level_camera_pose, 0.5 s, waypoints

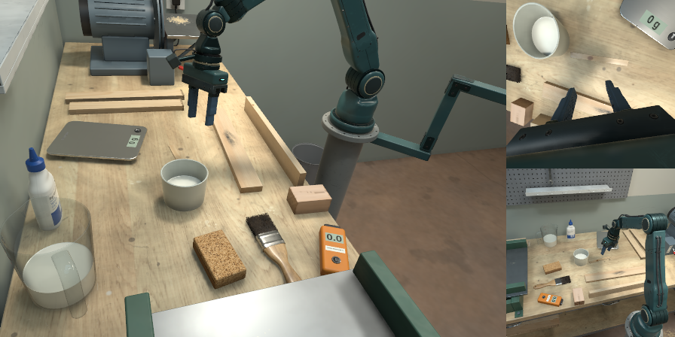R -78 422 794, -4 98 -18, -74 9 67, 54. Camera 554, 7 58 81, 99 -12 0
R480606449496598482426509567054

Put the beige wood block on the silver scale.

R500606440499596472407509536086
